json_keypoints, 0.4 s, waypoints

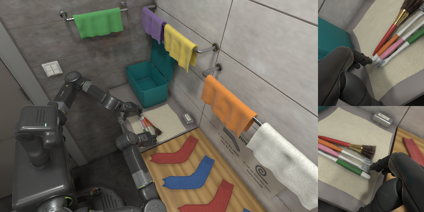R 477 59 878, -1 30 -95, 100 2 0, 91, tips 15 -7 124, 21 97 127, 4 101 125, -12 102 122, -28 101 104. L 481 251 879, 0 18 -98, -100 1 0, 92, tips 15 7 124, 21 -97 127, 4 -102 125, -12 -102 121, -28 -101 104. Base. Camera 310 -476 1755, 30 61 -73, 90 -44 0
{"right": {"points": [477.5, 22.5, 992.8, 421.0, 57.5, 878.4, 532.3, 59.7, 878.3], "thumb": [14.9, -7.1, 124.3], "index": [20.7, 97.1, 126.8], "middle": [4.1, 101.4, 125.0], "ring": [-12.3, 102.3, 121.8], "little": [-27.9, 101.0, 104.1]}, "left": {"points": [481.2, 229.7, 996.7, 425.5, 252.2, 878.7, 537.3, 250.8, 878.7], "thumb": [15.0, 7.1, 124.2], "index": [21.0, -97.0, 126.8], "middle": [4.4, -102.2, 125.3], "ring": [-12.1, -101.9, 121.4], "little": [-28.0, -101.4, 103.9]}, "base": [0.0, 0.0, 0.000]}

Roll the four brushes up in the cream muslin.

{"right": {"points": [479.9, 28.6, 996.5, 428.2, 53.6, 879.6, 529.5, 58.1, 879.7], "thumb": [14.9, -0.8, 124.6], "index": [20.6, 94.8, 125.6], "middle": [4.1, 95.4, 125.6], "ring": [-12.3, 96.0, 121.7], "little": [-27.9, 96.5, 106.4]}, "left": {"points": [483.3, 237.9, 998.4, 432.3, 256.4, 879.9, 534.2, 252.7, 879.3], "thumb": [14.9, 0.3, 124.5], "index": [20.9, -95.0, 125.4], "middle": [4.4, -97.1, 125.3], "ring": [-12.1, -95.1, 121.4], "little": [-28.0, -96.5, 106.4]}}
